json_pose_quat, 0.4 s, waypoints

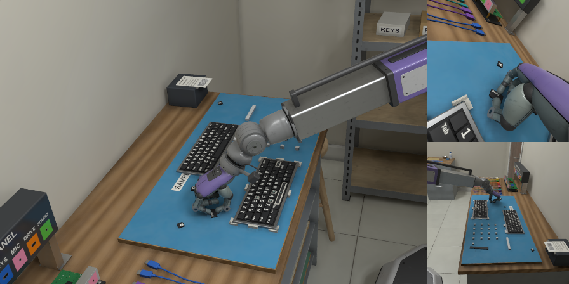R 814 164 12, 0 0 -100, 98 18 0, 0, tips 18 34 104, 19 59 104, 6 36 84, -9 31 76, -18 32 68. Base. Camera 735 1167 872, 5 -84 -54, -100 -1 -8
{"arm": {"position": [0.814, 0.164, 0.012], "rotation": [0.001, 0.642, 0.767, 0.002], "gripper": 0.000, "thumb": [0.018, 0.034, 0.104], "index": [0.019, 0.059, 0.104], "middle": [0.006, 0.036, 0.084], "ring": [-0.009, 0.031, 0.076], "little": [-0.018, 0.032, 0.068]}, "base": [0.000, 0.000, 0.000]}

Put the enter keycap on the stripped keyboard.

{"arm": {"position": [0.815, 0.164, 0.029], "thumb": [0.018, 0.038, 0.102], "index": [0.020, 0.053, 0.102], "middle": [0.006, 0.033, 0.078], "ring": [-0.009, 0.030, 0.071], "little": [-0.016, 0.030, 0.061]}}
